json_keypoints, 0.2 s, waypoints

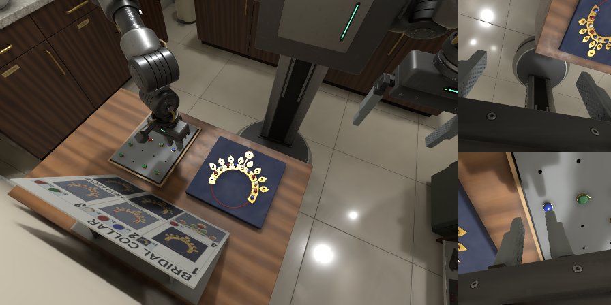R 519 -299 73, 0 0 -100, -9 -100 0, 27. L 500 180 383, 0 0 -100, 0 -100 0, 110. Base. Camera 826 -6 679, -49 -17 -85, -37 93 3
{"right": {"points": [519.3, -298.6, 192.5, 521.1, -275.5, 72.5, 516.8, -322.1, 72.6]}, "left": {"points": [500.0, 179.7, 502.7, 499.8, 114.7, 382.7, 499.8, 244.7, 382.7]}, "base": [0.0, 0.0, 0.000]}

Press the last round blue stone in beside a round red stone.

{"right": {"points": [515.8, -315.9, 181.3, 517.9, -292.3, 61.3, 514.2, -339.0, 61.3]}, "left": {"points": [500.2, 180.2, 502.4, 500.0, 115.2, 382.4, 500.0, 245.2, 382.4]}}
